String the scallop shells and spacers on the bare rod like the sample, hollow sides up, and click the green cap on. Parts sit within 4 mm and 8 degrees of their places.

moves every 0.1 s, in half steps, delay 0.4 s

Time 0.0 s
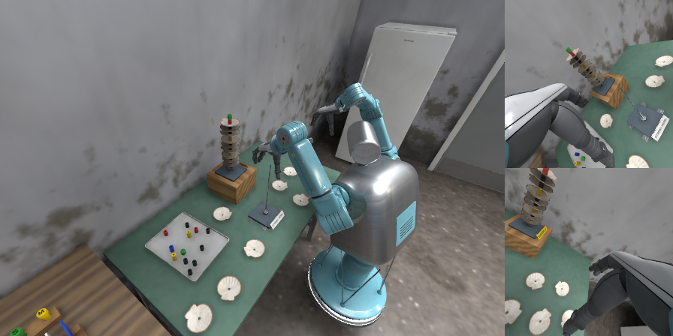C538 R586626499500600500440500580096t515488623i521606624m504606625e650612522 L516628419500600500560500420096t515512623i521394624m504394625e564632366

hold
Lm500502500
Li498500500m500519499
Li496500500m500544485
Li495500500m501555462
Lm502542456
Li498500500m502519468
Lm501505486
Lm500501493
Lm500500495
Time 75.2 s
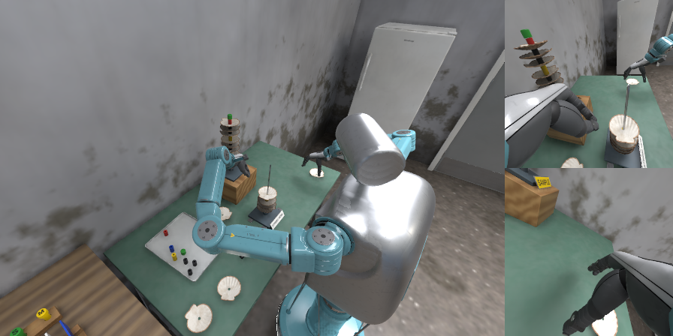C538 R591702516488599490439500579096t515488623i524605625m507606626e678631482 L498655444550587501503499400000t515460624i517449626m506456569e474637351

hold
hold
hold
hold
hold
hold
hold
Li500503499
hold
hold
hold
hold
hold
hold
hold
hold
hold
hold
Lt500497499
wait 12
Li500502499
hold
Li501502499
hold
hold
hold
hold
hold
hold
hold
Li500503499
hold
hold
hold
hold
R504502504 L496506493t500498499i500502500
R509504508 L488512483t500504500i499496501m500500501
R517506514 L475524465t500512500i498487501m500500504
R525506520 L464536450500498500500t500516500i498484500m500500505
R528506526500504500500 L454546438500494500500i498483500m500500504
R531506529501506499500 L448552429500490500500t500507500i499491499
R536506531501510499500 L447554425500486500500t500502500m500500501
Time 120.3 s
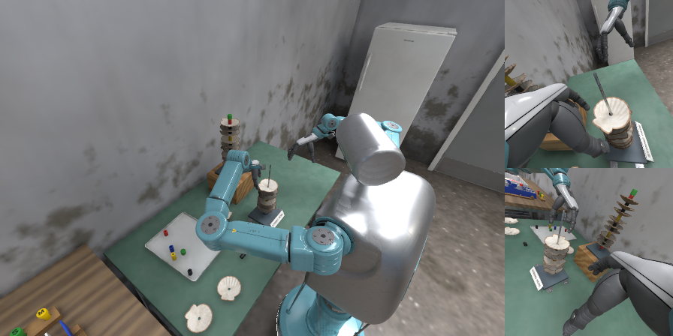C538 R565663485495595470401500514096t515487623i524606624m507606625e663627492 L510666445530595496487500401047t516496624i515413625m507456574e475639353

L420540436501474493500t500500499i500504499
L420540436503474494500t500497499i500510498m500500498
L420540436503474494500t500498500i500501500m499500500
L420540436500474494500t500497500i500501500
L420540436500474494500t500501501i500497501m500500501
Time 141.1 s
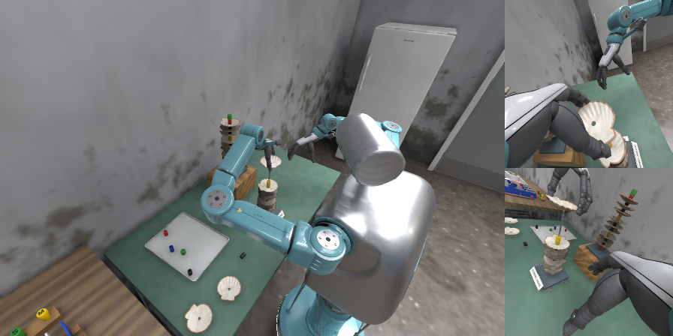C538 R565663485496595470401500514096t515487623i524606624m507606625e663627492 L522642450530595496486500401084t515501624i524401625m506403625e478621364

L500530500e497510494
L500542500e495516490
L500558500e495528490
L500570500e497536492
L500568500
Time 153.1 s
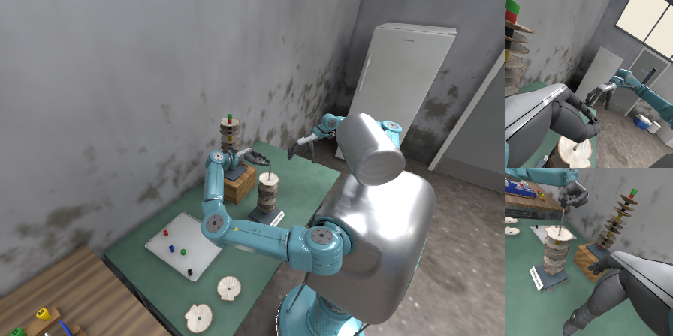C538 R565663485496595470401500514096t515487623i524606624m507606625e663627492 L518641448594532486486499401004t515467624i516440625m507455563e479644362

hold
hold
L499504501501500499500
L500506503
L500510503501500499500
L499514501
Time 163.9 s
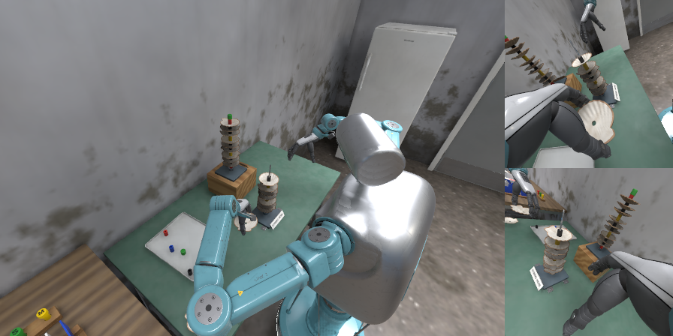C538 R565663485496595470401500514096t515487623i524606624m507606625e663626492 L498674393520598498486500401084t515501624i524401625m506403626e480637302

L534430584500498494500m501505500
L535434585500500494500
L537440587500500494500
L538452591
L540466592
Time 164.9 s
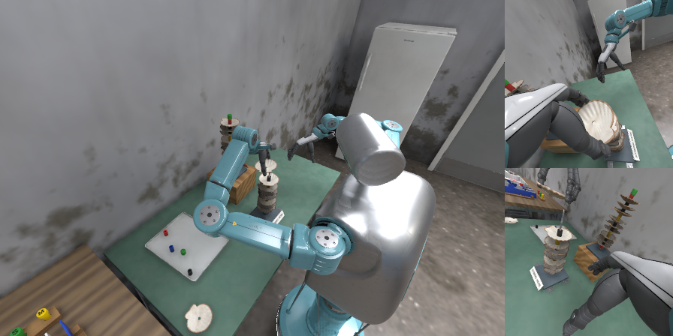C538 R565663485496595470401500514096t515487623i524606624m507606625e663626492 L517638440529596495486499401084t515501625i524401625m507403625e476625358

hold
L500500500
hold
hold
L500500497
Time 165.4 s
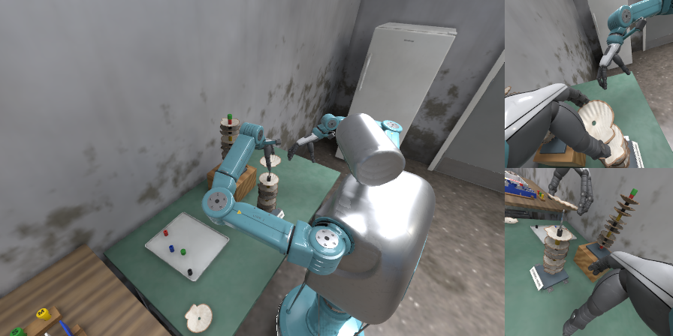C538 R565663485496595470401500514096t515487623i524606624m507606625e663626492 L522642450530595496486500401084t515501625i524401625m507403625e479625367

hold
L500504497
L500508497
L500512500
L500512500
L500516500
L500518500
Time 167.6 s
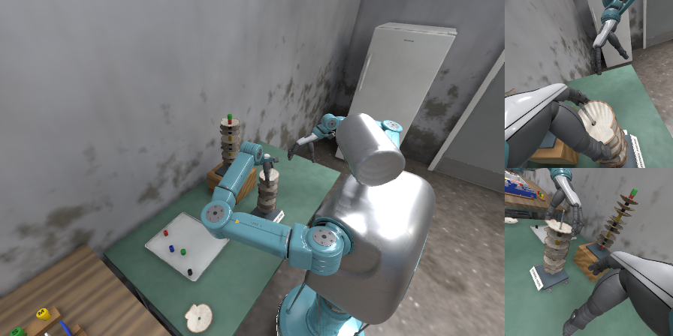C538 R565663485496595470401500514096t515487623i524606624m507606625e663626492 L522661450530595496486500401088t515504624i524399625m507401625e478636363

L487462502
L490468502m499499500
L494480500
hold
L500496500
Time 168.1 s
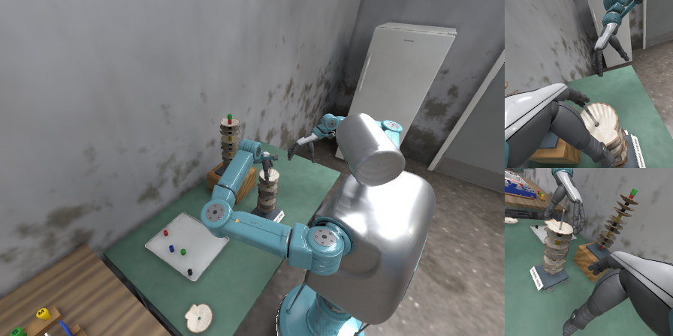C538 R565663485496595470401500514096t515487623i524606624m507606625e663626492 L521658449530595496486500401096t515512623i524394624m507395625e478634364

hold
hold
hold
Li499498499m500507500
Li496498499m499530495
Li493498499m499554475
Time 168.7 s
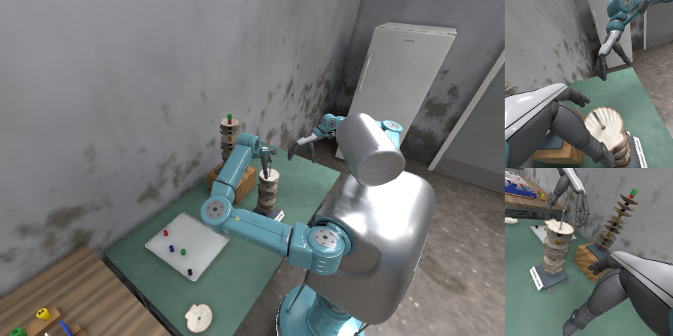C538 R565663485496595470401500514096t515487623i524606624m507606625e663626492 L519652450530595496486500401096t516512623i524396625m506394626e478632364

Li493497499m500552459
Lm501531456
Lm501510472
Lm501502488
hold
Lt500498501i500504501m500500499
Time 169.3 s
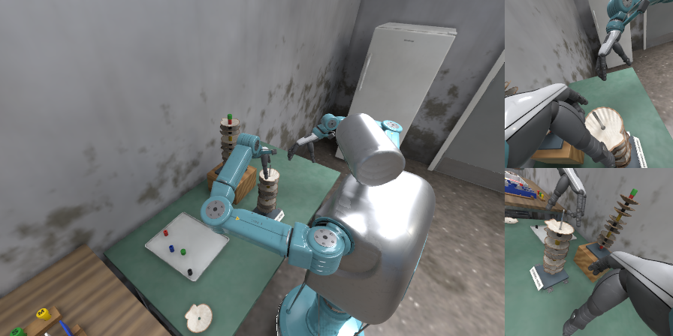C538 R565663485496595470401500514096t515487623i524606624m507606625e663626492 L520652450530595496486500401073t515512623i517396624m505452594e478632364

L493492499t500492501i500509501m500500499
L484482493t500489501i500512500
L468482476t500487501e489488471
L451492456500498500500
L437510438501492499500i500505499
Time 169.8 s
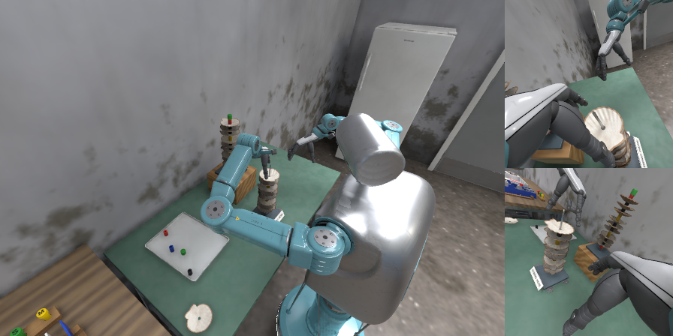C538 R565663485496595470401500514096t515487623i524606624m507606625e663626492 L519652450530595496486500401068t515511623i516400626m506456575e478632364

L431526427501488496500t499497498i499511500
L430536420500482494500t499492499i499514500
L431542422500478494500t500490500i500513500
L434546421501476493500t500489500i500512500e502520390
L434550421501474493500t500489500i500505500
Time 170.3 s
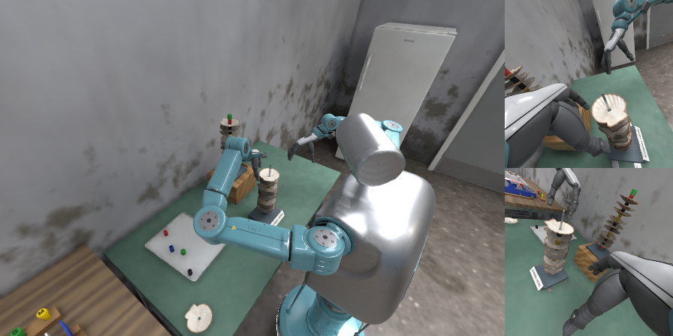C538 R565663485495595470401500514096t515487623i524606624m507606625e663626492 L508651440530595498490501401047t516497625i516413625m506456574e475631354

L434552421503474494500t500491500i500504500
L435552423501474496500t500491500i500502500
L438552423500474494500t500499499i500505499
L438554423501474493500t500499500i500501500
L438556423501476493500t500499500
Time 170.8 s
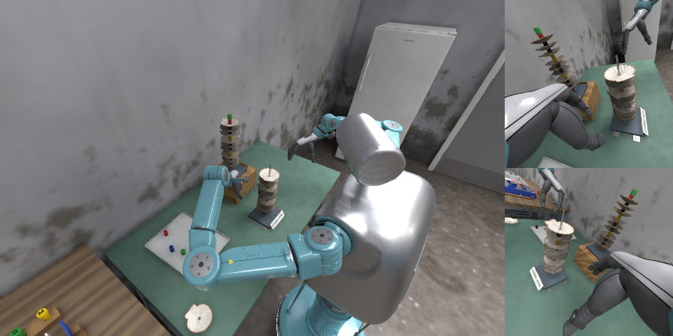C538 R565663485495595470401500514096t515487623i524606624m507606625e663626492 L490662419536593506511502401024t515482625i515429625m506456574e473638326

L438556423501474493500t501493499i501504499m500500499
L440558424503474494500t500498500i500500501m499500500
L440558424503474494500t500498500i500502500m499500500
L440558424500474494500t500494499i500506499m500500498
L440560424500474494500t499500500i500499500m500500501
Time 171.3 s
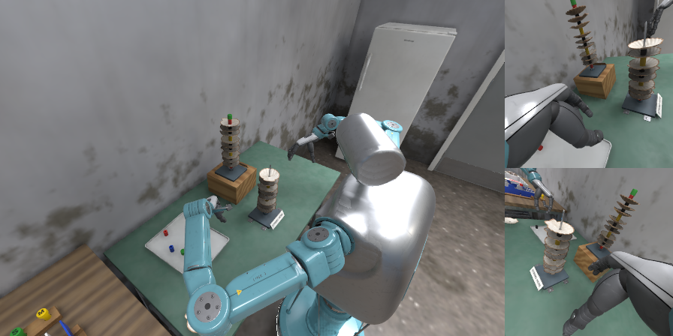C538 R565663485495595470401500514096t515487623i524606624m507606625e663626492 L473677400538591516534502406018t515477624i515432625m506456574e481639302

L441562425503474494500t500501500
L441562425503476494500
L443562427501480496500
L447560431500486497500
L454554443499492499500
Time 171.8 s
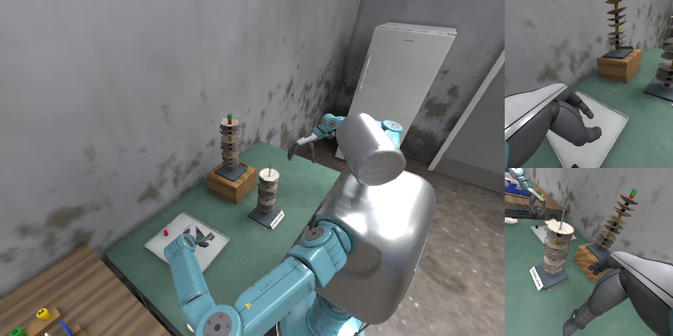C538 R565663485495595470401500514096t515487623i524606624m507606625e663626492 L457692380538588527556501417012t515472624i516435625m506457573e488636289

L466546457500496500500
L476534472500498500500
L487522482
hold
L499502499
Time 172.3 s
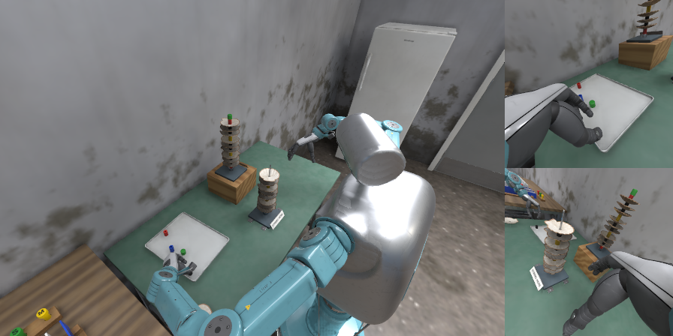C538 R565663485495595470401500514096t515487623i524606624m507606625e663626492 L442707364537587533566500425015t515474624i516432626m506457575e490637287

hold
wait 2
L499504507
L496512516
L497526524e488514519
L499536527
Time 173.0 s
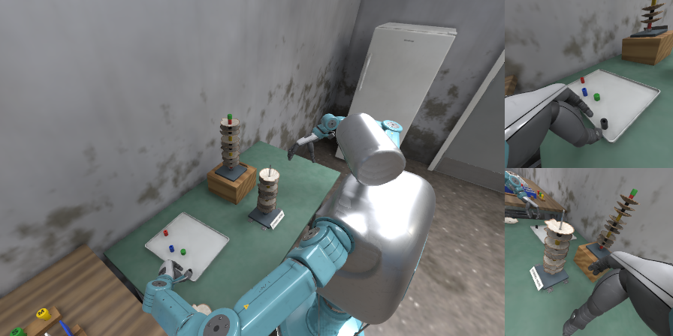C538 R565663485496595470401500514096t515487623i524606624m507606625e663626492 L440711360537587533567500426015t515474624i516432626m506457575e489640288

L505538527
L511538521
L512532514
L510524510t500498501i500503500
L507516507t500496501i500505500
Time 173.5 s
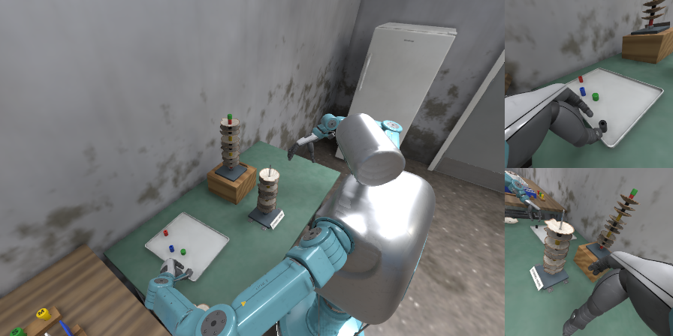C538 R565663485496595470401500514096t515487623i524606624m507606625e663626492 L439716365537587533567500426015t515474624i516432626m506457575e487643292

L504510504t500495500i500505500
Lt500494500i500506500
Lt500494500i500506500
L500500500i500506500
Lt500499499i500503499
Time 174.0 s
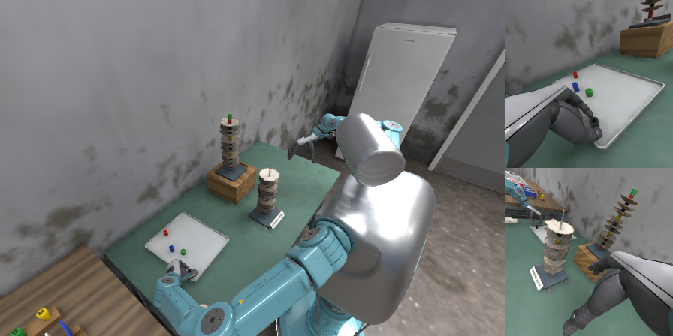C538 R565663485496595470401500514096t515487623i524606624m507606625e663626492 L442723368537587533567500426013t515473625i516434626m506457575e487647294

Lt500494498i501507498m500500498
Lt501488496i502511496m501500497
Lt501485495i502512495
Lm500500497
Lt501486496i502513496m500500497
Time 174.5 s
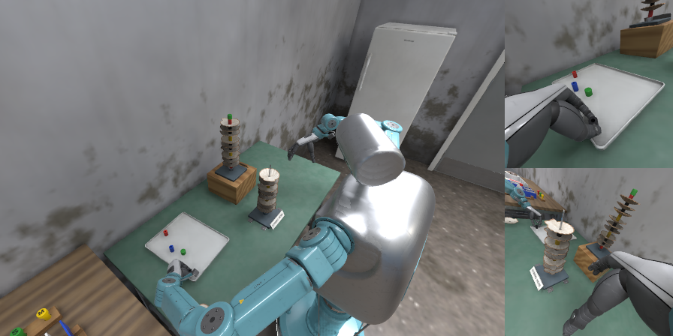C538 R565663485496595470401500514096t515487623i524606624m507606625e663626492 L442724369537587533567500426005t515468625i516440626m506457575e487647294

Li502514496m500500497
L500498500m500500497
L501488501
L504476504m500500497
L512456514
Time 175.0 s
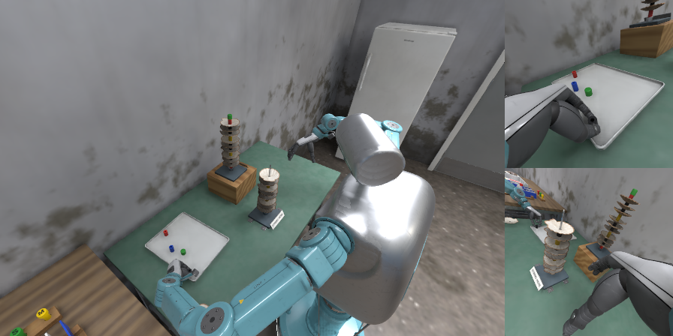C538 R565663485496595470401500514096t515487623i524606624m507606625e663626492 L442724369537587533567500426003t515467624i516440625m506456571e487647294

L524440528500502500500m500500497
L537430543500506500500
L547428555500510500500m500500497
L553430561501516499500
L556432563501520499500
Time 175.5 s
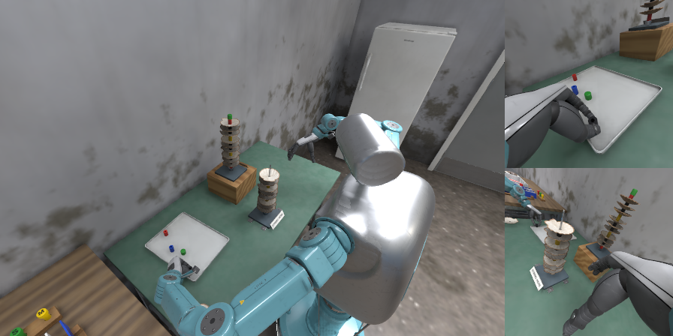C538 R565663485496595470401500514096t515487623i524606624m507606625e663626492 L443719370537587533567500426004t515467624i516441626m507456566e487644293

L557436568500522500500
L557438568500524500500
L557440568501526499500
L560440567501524499500e476500540
L562440569500524500500
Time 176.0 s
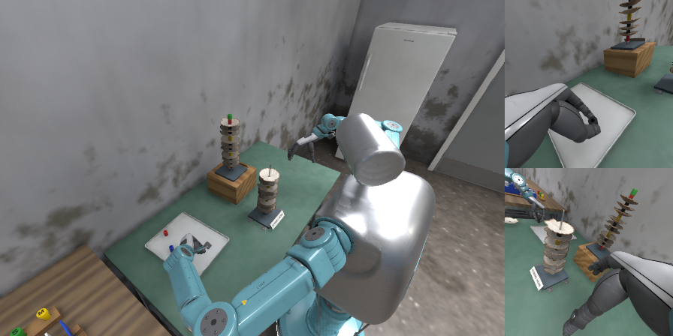C538 R565663485496595470401500514096t515487623i524606624m507606625e663626492 L456701383540587529558500419004t515467624i516441626m507456563e487639292

L560440567500524500500
L560442567501524499500
L560440567501524499500
L561440566500524500500
L561440566500524500500
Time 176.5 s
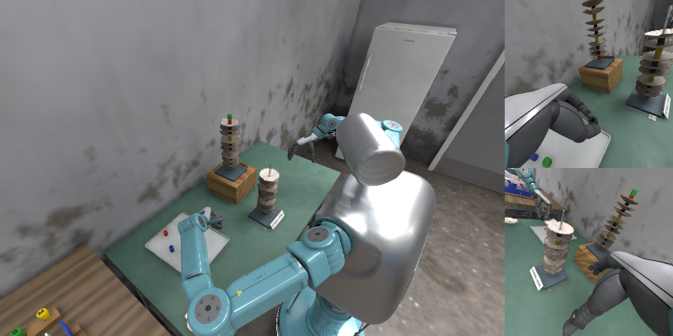C538 R565663485496595470401500514096t515487623i524606624m507606625e663625492 L472684401546587520539500408004t515467624i516441626m507456563e481639300

L560440567500524500500e477484583
L561438566501524499500
L560438565501524499500
L561438563500524500500
L563438565500522500500
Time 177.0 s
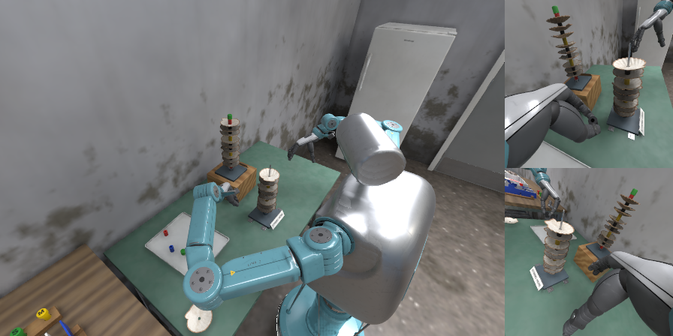C538 R565663485496595470401500514096t515487623i524606624m507606625e663626492 L489669418549587509518500402004t515467624i516441626m507456563e475640318

L563438565500520500500
L560440562500516500500
L558446558500512500500e518462580
L551458551501508499500e519466567
L542472543
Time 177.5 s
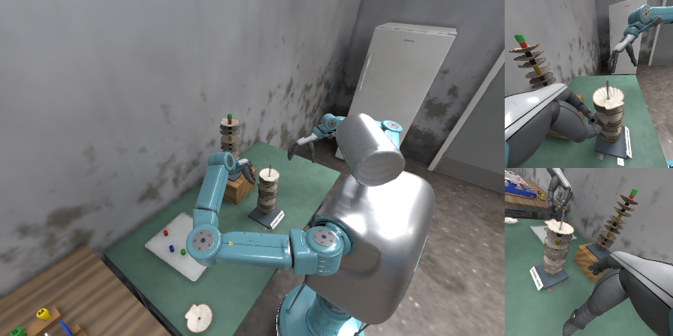C538 R565663485496595470401500514096t515487623i524606624m507606625e663626492 L505652434550587498496500400004t515467624i516441626m507456563e473634343

L529488530
L519500518
hold
L501502501
hold
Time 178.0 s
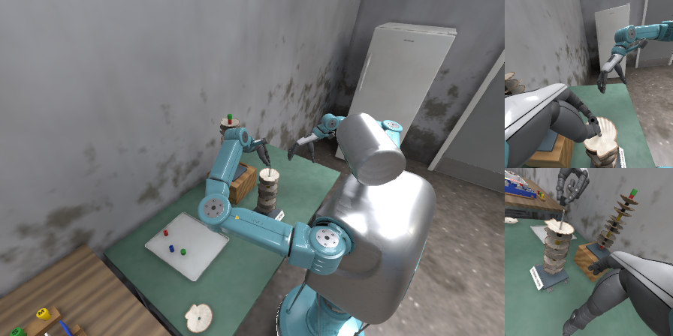C538 R565663485496595470401500514096t515487623i524606624m507606625e663626492 L520640448550586493486500401004t515467624i516441626m507456563e477626362

hold
hold
L500504497501500501500
L500508497503500500500
L499512499
L499516499
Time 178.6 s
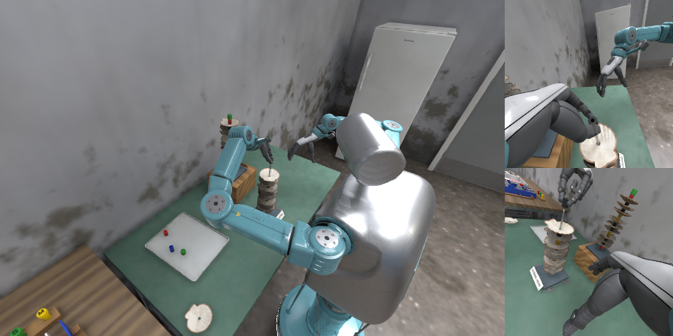C538 R565663485496595470401500514096t515487623i524606624m507606625e663626492 L522640450550586493486500401004t515467624i516441626m507456563e478626364

L500518500
L500520500
L500524500
L500530500
L500540500
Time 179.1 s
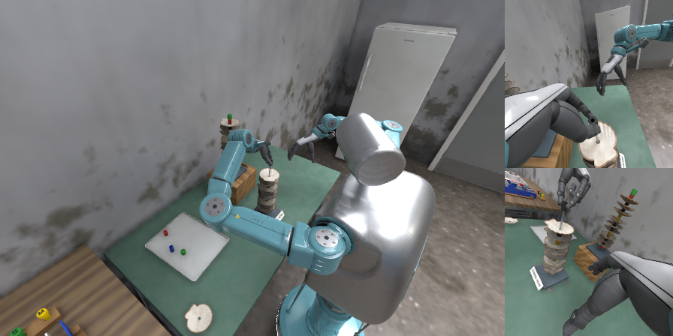C538 R565663485496595470401500514096t515487623i524606624m507606625e663626492 L522643450550586495486502401004t515467624i516441626m507456563e477627363

L500546500
L500544500
L500534500t501490497i502510496m500499500
L500524500t500497499i500504499e498506496
L500514500t500501500i500499500m500501500
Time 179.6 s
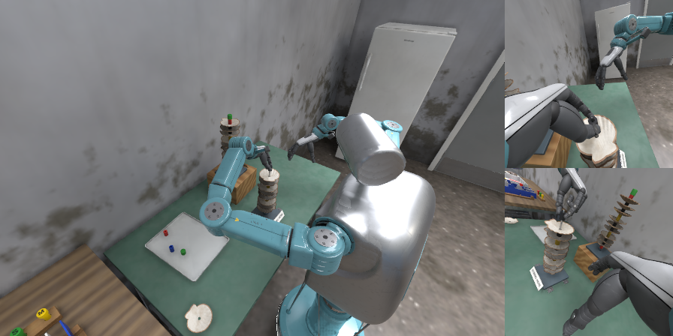C538 R565663485496595470401500514096t515487623i524606624m507606625e663626492 L522651450550586494486502401004t515467624i516441626m507456563e477632362

L500506500t500501500i500499500m500501500
Lt500502500i500498500
Lt500502500i499498500
Lt500506500i499493500m500500502
hold
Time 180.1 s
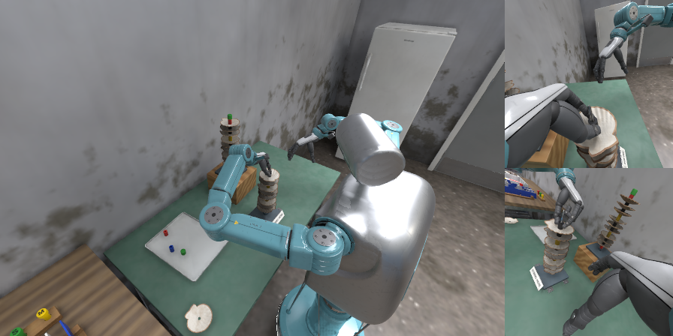C538 R565663485496595470401500514096t515487623i524606624m507606625e663626492 L522658450550586495486502401006t515469624i515439626m507456563e477635361

Lm500500506
Lt500501500
hold
L497496500t500503500i500497500m500501504
L490486499t500509500i500491500
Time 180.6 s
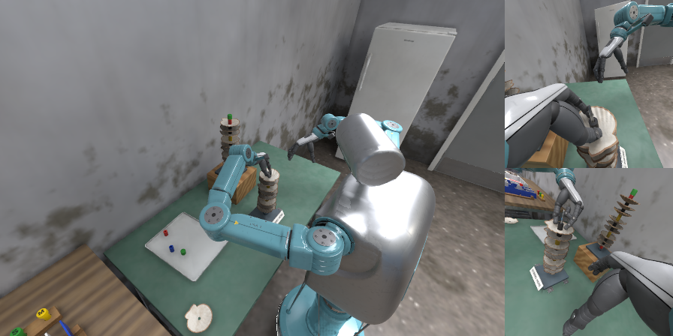C538 R565663485496595470401500514096t515487623i524606624m507606625e663626492 L522658450550586495486502401015t515474624i515433626m507456565e477636361

L474474495t500514500i500486500m500501503
L457464487t500517500i500483500m499500502
L444470469501498501500t500518500i500482500m499499502
L436490448500496503500t500519500i500482499
L433512431499494504500t501518499i501484498m500499501
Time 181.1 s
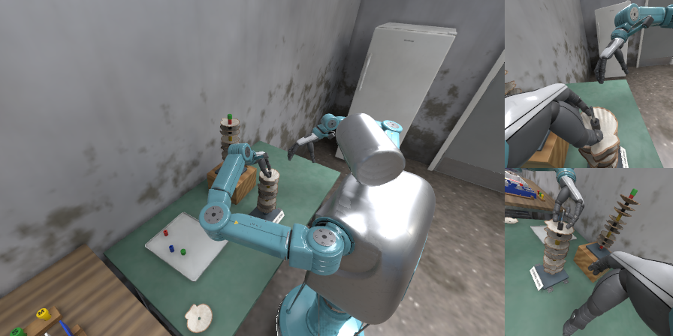C538 R565663485496595470401500514096t515487623i524606624m507606625e663626492 L521657450550586495486502401020t515477624i515428626m507458571e477635361

L437530419497490506500t501513498i501488498e486508410
L444540414497488509500e491508398
L449546411499486510500t500503499e498510397
L453548409498486511500e505510395
L457550408496484510500e514508395
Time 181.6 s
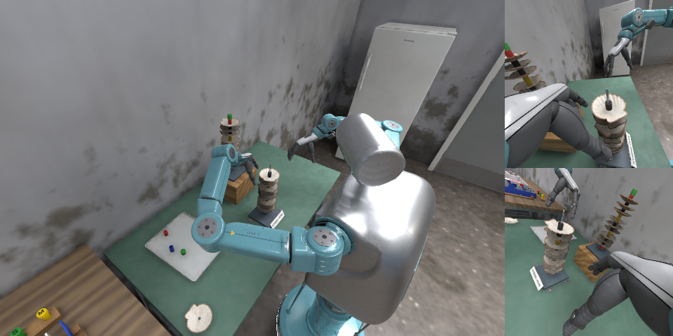C538 R565663485495595470401500514096t515487623i524606624m507606625e663626492 L505653438548588497490501400065t515508624i515398625m506457574e474634350

L460548408496484510500e522504395
L462548406496486510500e528498400
L463550408496486510500
L463550408499484510500
L466548405499484510500
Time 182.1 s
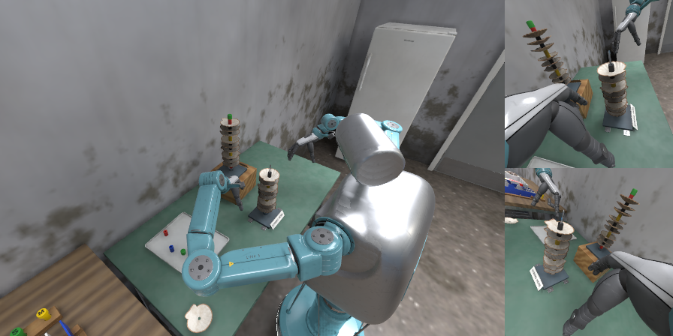C538 R565663485496595470401500514096t515487623i524606624m507606625e663626492 L492665417541591501502500400071t515512623i516396624m506457574e474637322

L469548405496486510500
L469548405496486510500
L469548405498484511500
L470546403498484511500
L471546402496486510500
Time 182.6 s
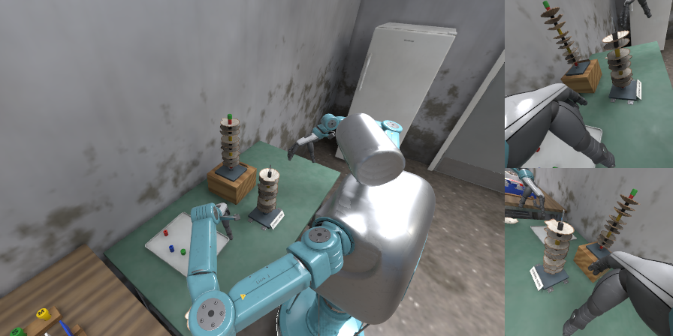C538 R565663485495595470401500514096t515487623i524606624m507606625e663626492 L482678393532595505517499401071t515512623i516396624m506457574e483635296

L471546402497486509500
L471546402499484510500
L471546402498484511500e549480469
L473544400496486510500e543488475
L473544403499488507500
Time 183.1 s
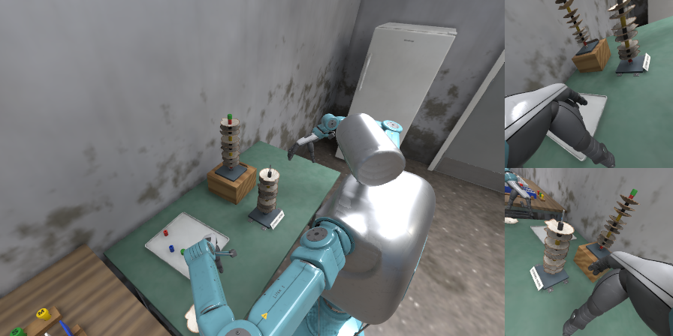C538 R565663485495595470401500514096t515487623i524606624m507606625e663626492 L472691365521598506531499405071t515512623i516396624m506457574e498626278

L474544405497490506500
L476542414499494504500
L481538427
L486530448499500501500
L489522468
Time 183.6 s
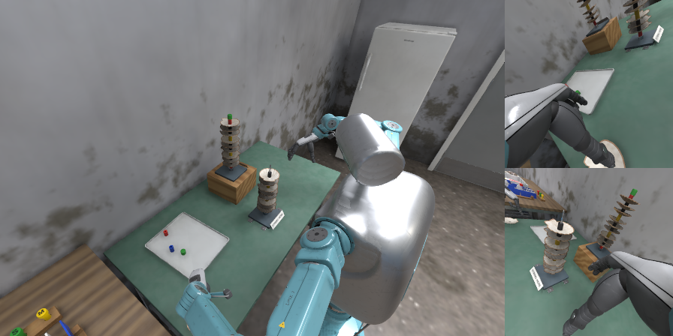C538 R565663485495595470401500514096t515487623i524606624m507606625e663626492 L465702342513599507543501410071t515512623i516396624m506457574e510620270

L495514485
hold
L500502500
L500500500
hold
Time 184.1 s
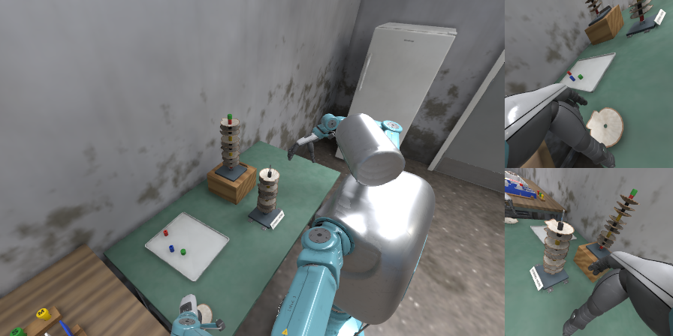C538 R565663485495595470401500514096t515487623i524606624m507606625e663626492 L460712324510599507545502411071t515512623i516396624m506457574e513623268

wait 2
Lm500500501
Li502498500m500499512
Li505498500m499489532
Li507499500m499461547
Li506500500m501441537
Lm501455518
Lm501471502
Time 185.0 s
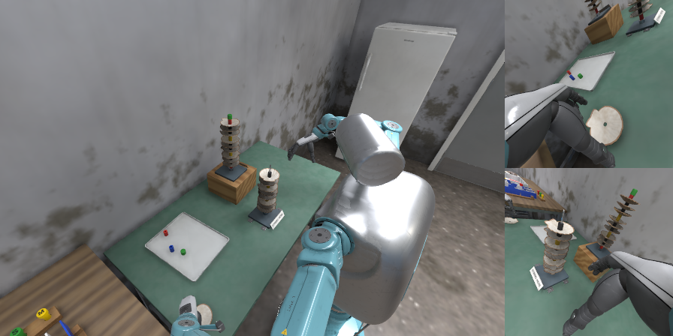C538 R565663485496595470401500514096t515487623i524606624m507606625e663626492 L460712324510599507545501411071t515512623i517395624m506457581e513624268

Lm501488500
hold
hold
hold
hold
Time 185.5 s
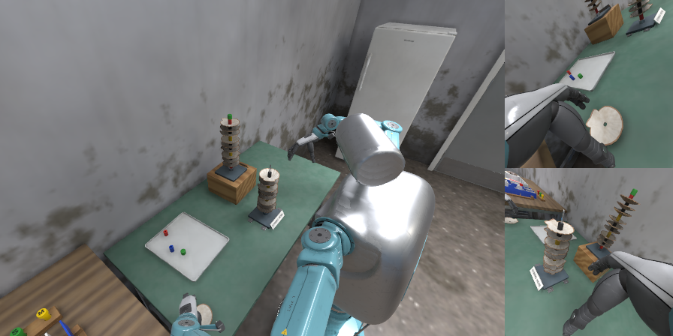C538 R565663485496595470401500514096t515487623i524606624m507606625e663626492 L460712324510599507545501411096t515512623i524395624m506398625e513624268

L497506506
L496514513
L495528517
L496540519
L498544514
L499542510
L500536506
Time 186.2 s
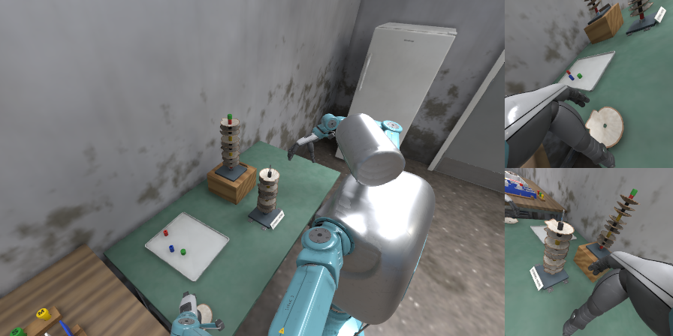C538 R565663485496595470401500514096t515487623i524606624m507606625e663626492 L459714326510599507545501411096t515512623i524395624m507393626e511624269

L503528503t500492502i500507502m500503500
L501518501t500486502i500513502m500509500
L503510500t500484501i500515501m500512500
L501506501i500508500m500511500
Lt500498501i500499500m499500500
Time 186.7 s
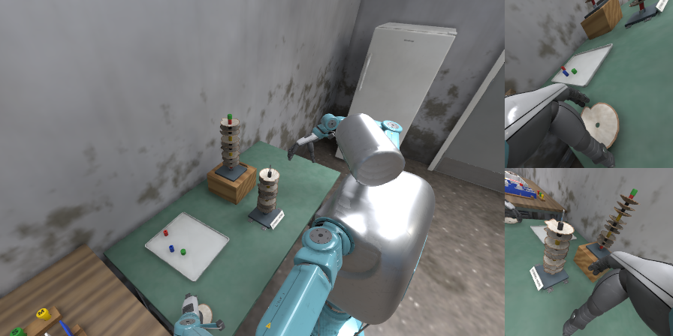C538 R565663485496595470401500514096t515487623i524606624m507606625e663626492 L459724329510599507545501411096t515512623i524395624m507393626e505629272

Lt500493501i499502501m500501500
Lt500487502i499506502m500504501
Lt500485502
Lt500485501i500509501m500507500
Lt500486501m500507500
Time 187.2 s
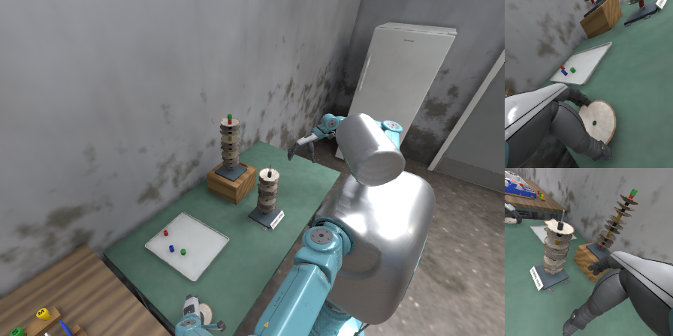C538 R565663485495595470401500514096t515487623i524606624m507606625e663626492 L459726329510599507545502411088t515504624i524402625m506401625e504630273

Li499509501
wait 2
L501490501
L503474506
L508452524
L514436543
L520428566501504499500
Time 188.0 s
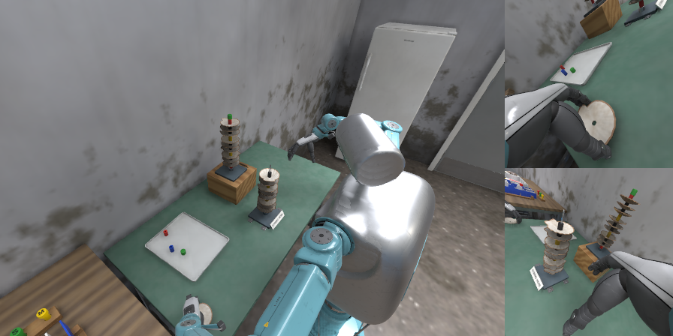C538 R565663485496595470401500514096t515487623i524606624m507606625e663626492 L459726329510599507545502411085t515502624i524403625m506401625e504630273

L525428578500506497500
L530430585500510497500
L531434587501512496500
L531436590501514496500
L533436591500514494500
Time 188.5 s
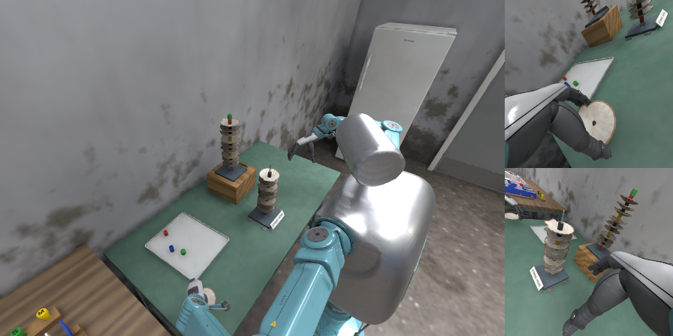C538 R565663485496595470401500514096t515487623i524606624m507606625e663626492 L463712340511599507544501410085t515502624i524403625m506401625e507624272

L535438591501514493500
L535438591503514494500
L537438589501516496500
L537438589501516496500
L538440588503516494500
